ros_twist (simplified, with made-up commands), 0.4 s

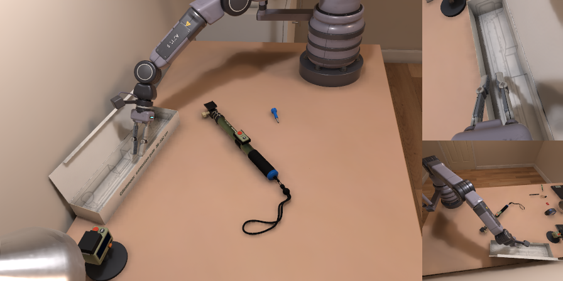R 514 -485 804, 60 -9 -79, -17 -99 -1, 13. Camera 1085 -83 1406, -70 -24 -67, -24 97 -10

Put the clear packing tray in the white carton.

twist: {linear: {x: 0.000, y: 0.000, z: 0.167}, angular: {x: 0.00, y: 0.00, z: 0.00}}
gripper: {position: 0.013}
